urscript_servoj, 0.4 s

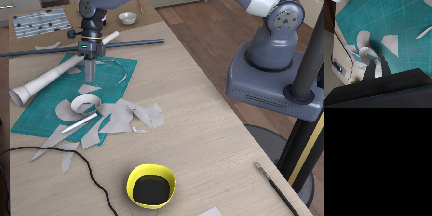R joints -21 64 56 35 61 -11, 583 321 813, -12 48 -87, 22 -84 -50, 19. Torso joints 463. Camera 22 963 1452, 30 -66 -69, -91 -42 1
servoj([-0.3696, 1.1203, 0.9815, 0.6022, 1.0577, -0.1941])
rq_move(212)
set_torso([0.463])

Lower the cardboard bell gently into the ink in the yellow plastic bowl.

servoj([-0.3744, 1.1300, 0.9820, 0.6108, 1.0451, -0.2028])
